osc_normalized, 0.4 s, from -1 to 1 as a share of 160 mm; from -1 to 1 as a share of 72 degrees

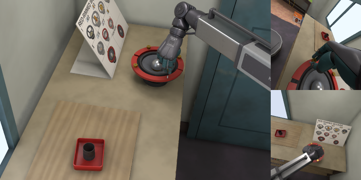R 603 -253 144, -1 0 -100, 16 99 0, 11, tips 15 35 122, 23 61 123, 6 60 123, -8 29 67, -17 31 60. Base. Camera 383 818 1059, 23 -68 -70, -92 -37 7

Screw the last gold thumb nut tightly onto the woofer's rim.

[0.004, 0.005, -0.025, 0.000, 0.000, 0.000, 1.00, 0.000, 0.000, 0.000, 0.000, 0.000, 0.000, 0.000, 0.000, 0.000, 0.000, 0.000, 0.000, 0.000, 0.000, 0.007, 0.000, 0.000, 0.000]
